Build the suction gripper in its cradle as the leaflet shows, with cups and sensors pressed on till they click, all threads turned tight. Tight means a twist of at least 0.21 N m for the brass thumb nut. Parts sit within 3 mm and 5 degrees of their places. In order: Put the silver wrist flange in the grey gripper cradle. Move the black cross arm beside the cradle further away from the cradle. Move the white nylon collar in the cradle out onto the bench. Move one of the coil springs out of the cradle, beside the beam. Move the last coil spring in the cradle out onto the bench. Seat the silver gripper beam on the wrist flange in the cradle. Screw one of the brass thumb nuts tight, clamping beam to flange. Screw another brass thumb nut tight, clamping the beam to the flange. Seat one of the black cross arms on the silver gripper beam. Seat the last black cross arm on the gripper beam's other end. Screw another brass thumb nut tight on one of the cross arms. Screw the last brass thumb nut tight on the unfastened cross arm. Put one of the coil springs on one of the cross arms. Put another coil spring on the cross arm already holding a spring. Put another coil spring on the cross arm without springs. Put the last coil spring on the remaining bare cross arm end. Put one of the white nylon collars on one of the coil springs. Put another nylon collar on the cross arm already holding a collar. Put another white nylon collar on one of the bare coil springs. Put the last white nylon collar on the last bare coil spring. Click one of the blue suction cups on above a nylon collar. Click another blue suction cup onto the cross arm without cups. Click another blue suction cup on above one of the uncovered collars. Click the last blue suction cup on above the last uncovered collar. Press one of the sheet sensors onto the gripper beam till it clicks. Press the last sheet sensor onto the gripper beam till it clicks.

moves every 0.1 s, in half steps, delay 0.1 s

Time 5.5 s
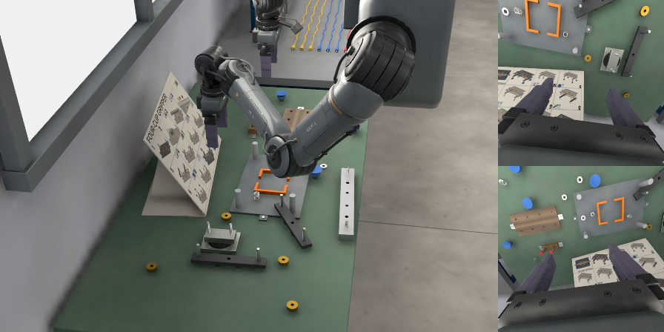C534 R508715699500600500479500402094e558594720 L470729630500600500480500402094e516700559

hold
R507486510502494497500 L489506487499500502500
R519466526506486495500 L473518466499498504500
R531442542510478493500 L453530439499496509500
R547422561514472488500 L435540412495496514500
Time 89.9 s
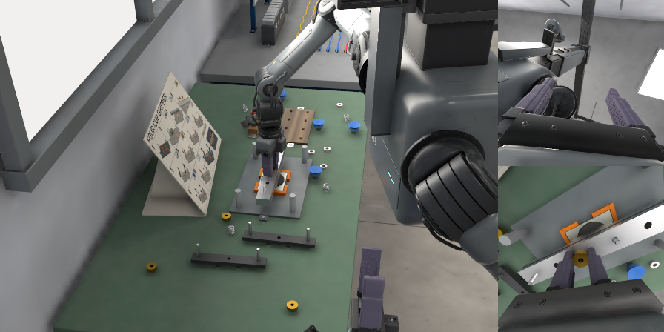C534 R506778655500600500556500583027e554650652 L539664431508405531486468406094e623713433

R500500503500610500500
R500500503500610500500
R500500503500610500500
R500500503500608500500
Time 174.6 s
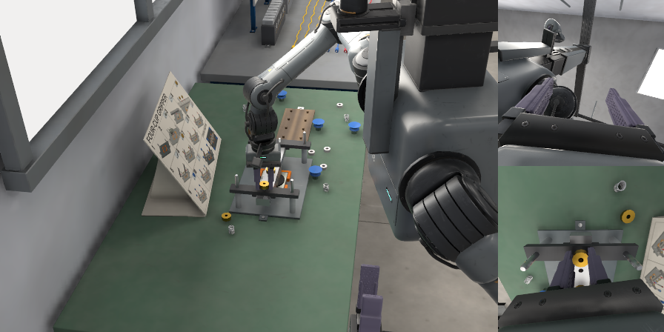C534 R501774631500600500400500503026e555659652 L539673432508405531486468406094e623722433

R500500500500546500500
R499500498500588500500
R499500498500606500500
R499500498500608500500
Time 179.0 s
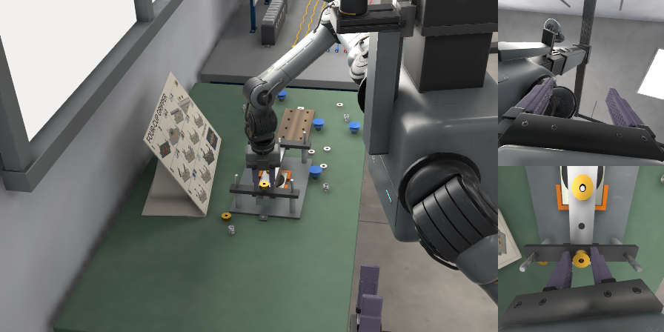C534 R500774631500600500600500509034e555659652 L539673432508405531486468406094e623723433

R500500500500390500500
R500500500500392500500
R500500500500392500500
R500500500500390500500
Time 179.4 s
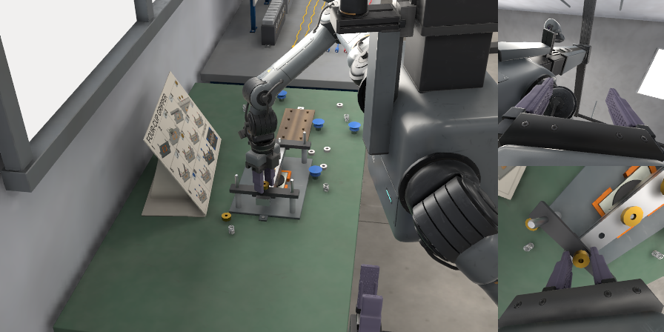C534 R501774631500600500560500580034e554659652 L539673432508405531486468406094e623723433

R500500500500390500500
R500500500500392500500e500498500
R500500500500392500500e500498500
R500500500500390500500e500500500
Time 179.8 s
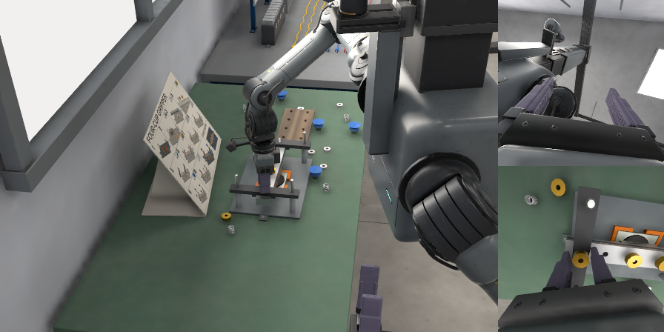C534 R501774631500600501480499598034e554659652 L539673432508405531486468406094e623723433

R500500500500390500500e502500499
R500498500500390500500e502500499
R500500500499392498500e500500500
R500500500499400498466e500500500
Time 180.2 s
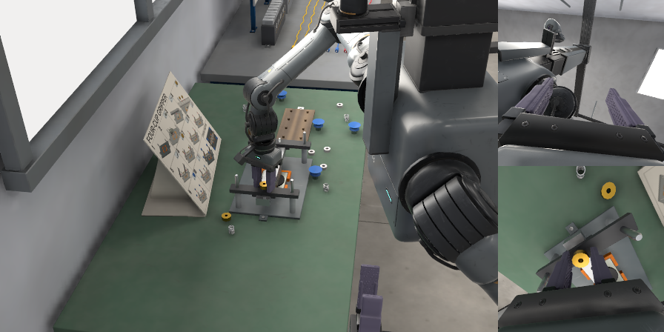C534 R500774631500600501413499549034e555659652 L539673432508405531486468406094e623723433

R500500500500438500500e500500500
R500500500500478500500e500500500
Re500500500
R500500500e500500500
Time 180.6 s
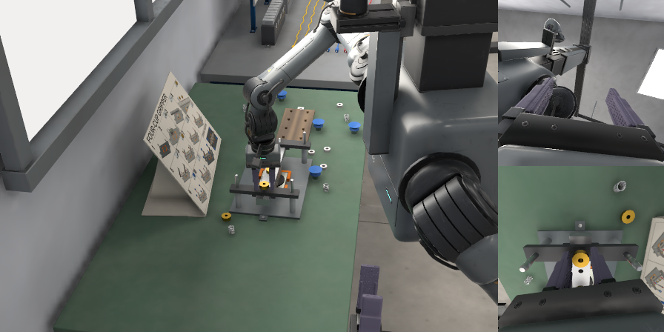C534 R500774631500600500400500503034e555659652 L539673432508405531486468406094e623723433

Re500500500
Re500500500
Re500500500
Re500500500
Re500500500
Re500500500
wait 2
R500500500500548500500
R500500500500594500500
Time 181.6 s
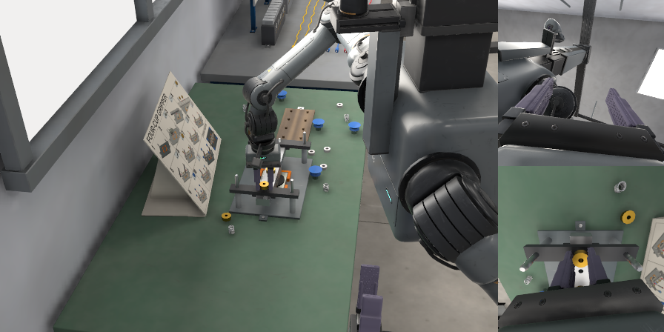C534 R501774631500600500400500503025e554659652 L539673432508405531486468406094e623723433

R500500500500608500500
R500500500500610500500
R500500500500610500500
R500500500500608500500
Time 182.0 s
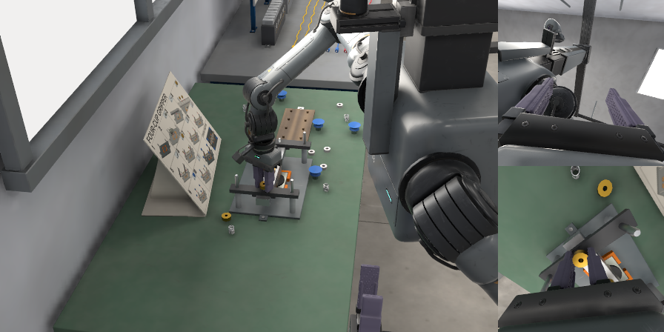C534 R501774631500600500431500572025e555659652 L539673432508405531486468406094e623723433

R500500500500610500500
R500500500500610500500
R500500500500610500500
R498500501500610500500
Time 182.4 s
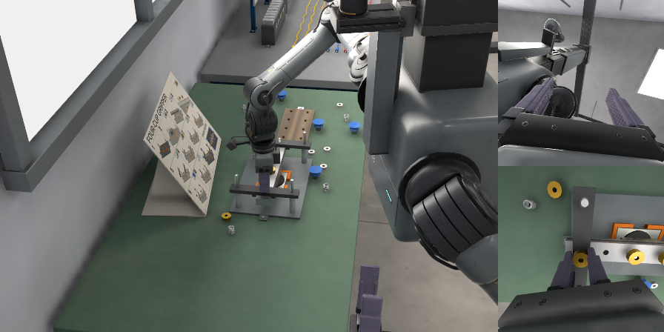C534 R501774631500600500508500600025e555658652 L539673432508405531486468406094e623723433

R498500501500608500500
R500500500500608500500
R500500500500610500500
R500500500500610500500
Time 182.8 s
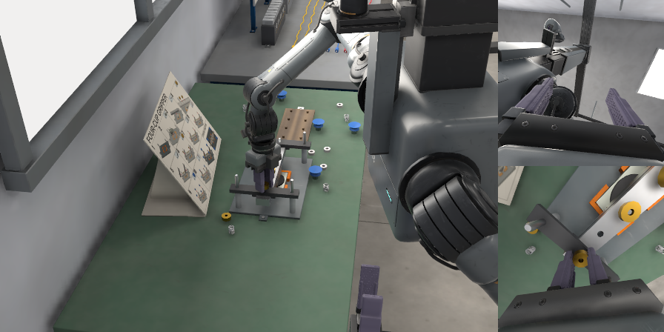C534 R501774631500600500580500560025e555658652 L539673432508405531486468406094e623723433

R498500501500610500500
R500500500500610500500
R500500500500608500500
R501500502500608500500
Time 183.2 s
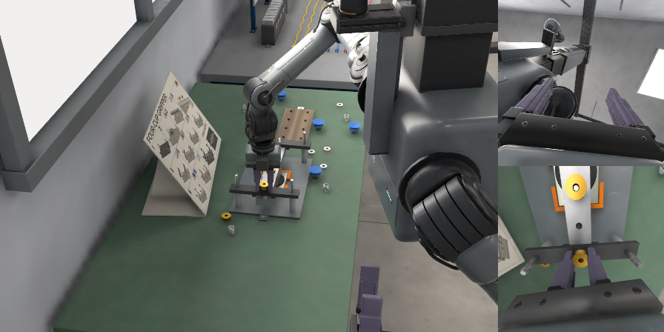C534 R500774631500600500598500480025e554658652 L539673432508405531486468406094e623723433

R501500502500610500500
R500500500500610500500
R500500500500610500500
R500500500500610500500
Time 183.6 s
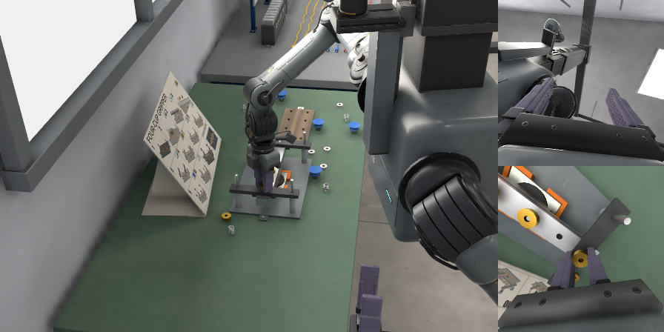C534 R500774631500600500550500413025e554658652 L539673431508405531486468406094e623723433

R500500500500610500500
R500500500500608500500
R500500500500608500500
R500500500500602500510
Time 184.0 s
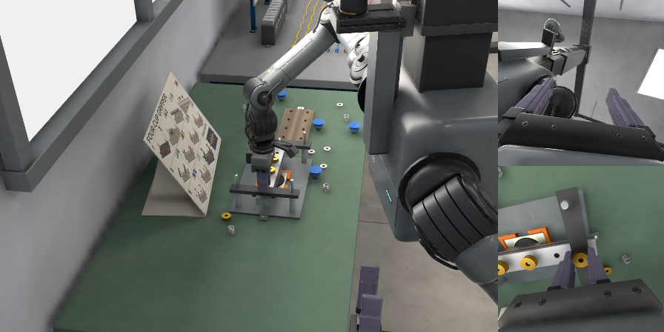C534 R500774631500600500468500405025e554659652 L539673432508405531486468406094e623723433

R500500500500564500509
hold
hold
hold
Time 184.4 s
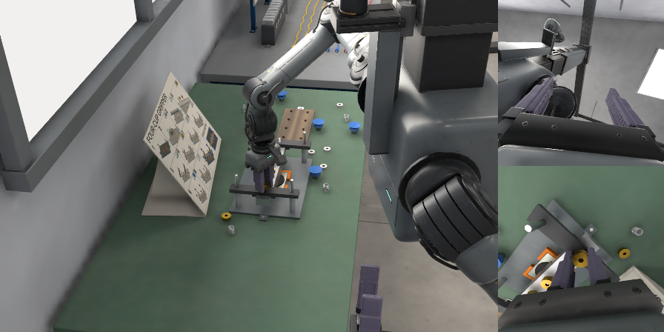C534 R500774631500600500427500431032e554659652 L539673432508405531486468406094e623723433

hold
R500500500500492500500
R500500500500454500500
R500500500500412500500
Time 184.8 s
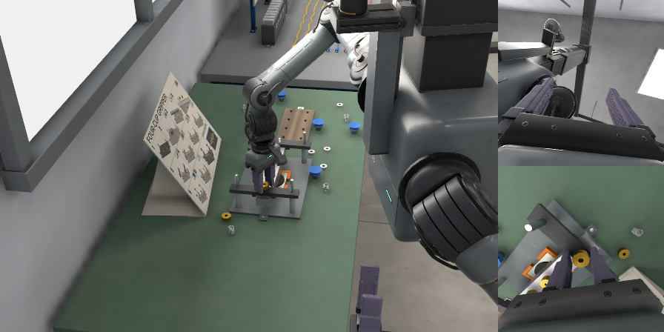C534 R500774631500600500429500429034e554659652 L539673432508405531486468406094e623723433

R501500502500394500500
R500500500500390500500
R500500500500390500500
R500500500500392500500
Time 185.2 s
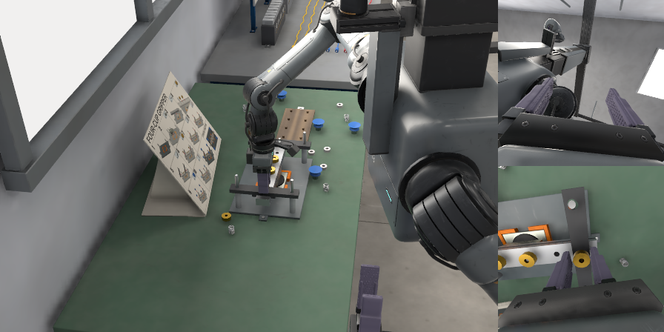C534 R501774631500600500497500400034e554658652 L539673432508405531486468406094e623723433

R500500500500392500500
R500500500500390500500
R500500500500390500500
R500500500500390500500
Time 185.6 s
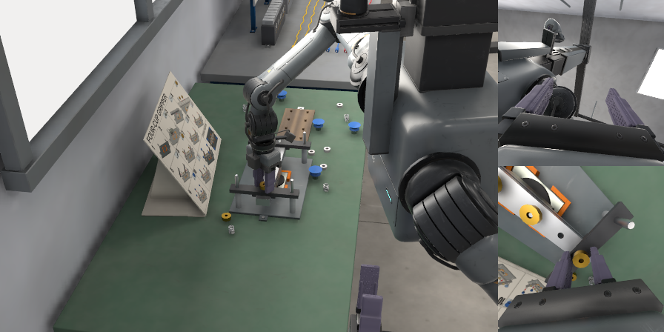C534 R501774631500600500572500431034e554658652 L539673432508405531486468406094e623723433

R500500500500390500500
R500500500500392500500
R500500500500392500500
R500500500500390500500
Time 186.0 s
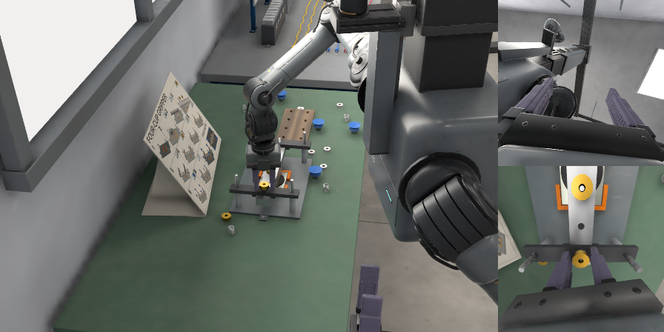C534 R501774631500600500600500508034e554658652 L539673432508405531486468406094e623723433

R500500500500390500500
R500500500500392500500
R500500500500392500500
R500500500500390500500
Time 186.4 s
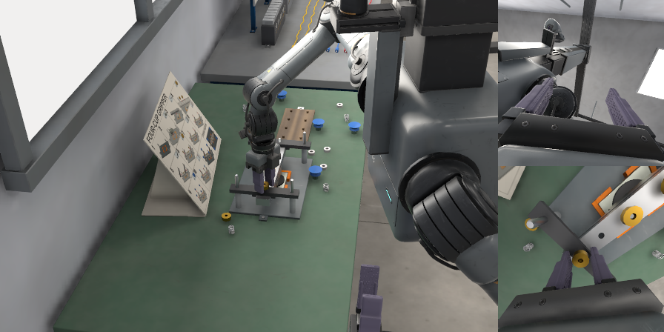C534 R501774631500600500560500580034e554658652 L539673432508405531486468406094e623723433

R500500500500390500500
R500500500500390500500
R500500500500392500500
R500500500500392500500
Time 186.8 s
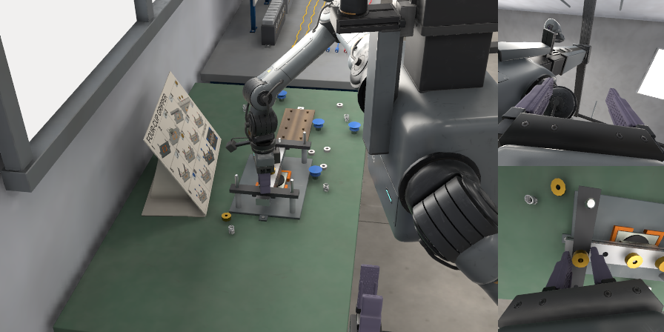C534 R501774631500600500479500598034e554658652 L539673432508405531486468406094e623723433

R500500500500390500500
R500500500500390500500
R500500500500390500500
R500500500500400500466
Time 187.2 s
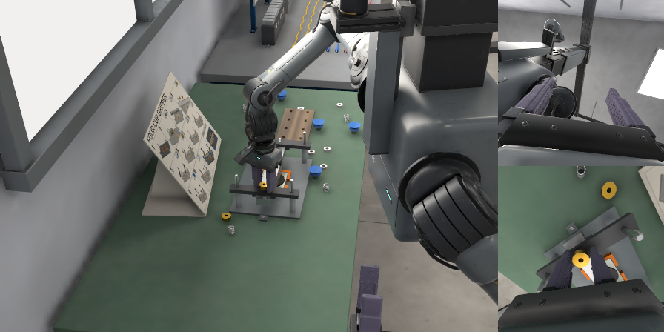C534 R501774631500600501413500549034e554658652 L539673432508405531486468406094e623723433

R500500500500438500500
hold
hold
R500500500499500498500
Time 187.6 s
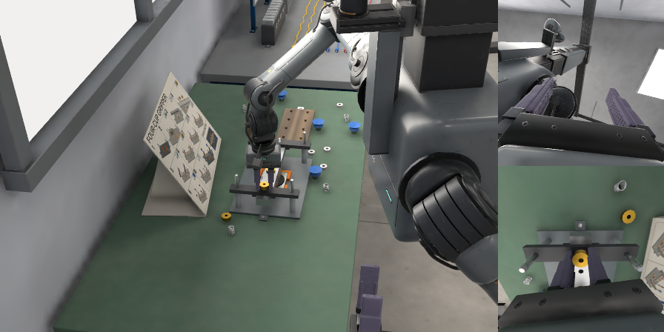C534 R501774631500600501400500503025e554658652 L539673432508405531486468406094e623723433

hold
R500500500500500500500
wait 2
R500500500500546500500
R500500500500594500500
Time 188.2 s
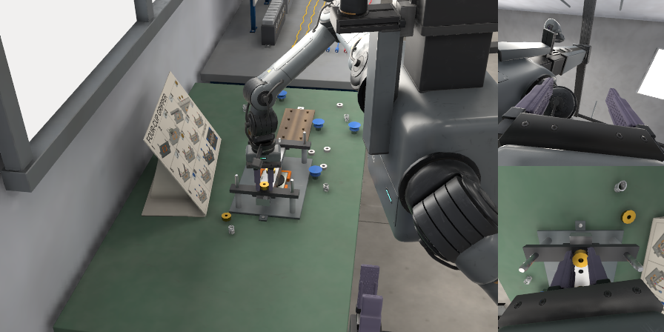C534 R501774631500600500400500503025e554658652 L539673432508405531486468406094e623723433

R500500500500608500500
R500500500500610500500
R498500501500610500500
R498500501500608500500
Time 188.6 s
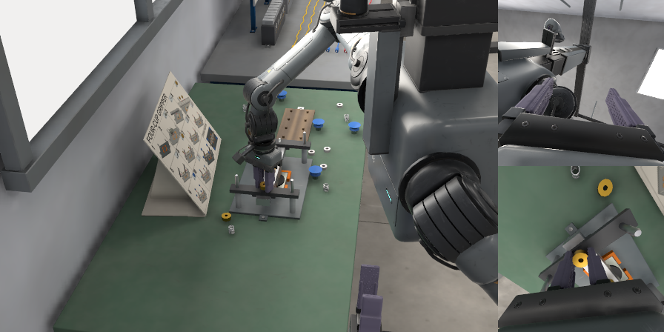C534 R501775631500600500431500572025e554658652 L539673432508405531486468406094e623723433

R498500501500610500500
R498500501500610500500
R498500501500610500500
R498500501500610500500
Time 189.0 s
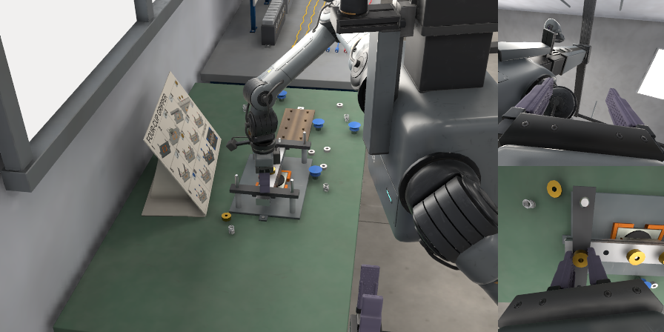C534 R501775631500600500508500600025e554658652 L539673431508405531486468406094e623723433

R498500501500610500500
R498500501500608500500
R498500501500608500500
R498500501500610500500
